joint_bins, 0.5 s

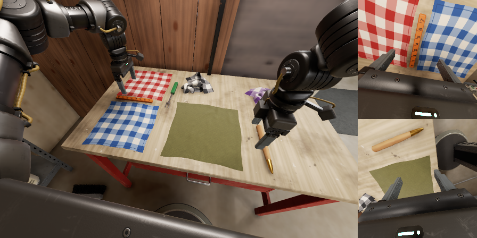R joints 126 29 -108 131 -69 24 -75, 401 -183 990, 0 0 -100, -100 5 0, 83. L joints 113 29 -126 68 -74 28 38, 630 359 934, 0 0 -100, -100 -2 0, 110. Torso joints 648. Base. Camera 125 14 1339, 63 12 -77, 18 -98 0

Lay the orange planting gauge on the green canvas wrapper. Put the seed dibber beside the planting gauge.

122 145 118 121 119 119 166 174 128 128 128 128 128 128 128 255 128 128 128 128
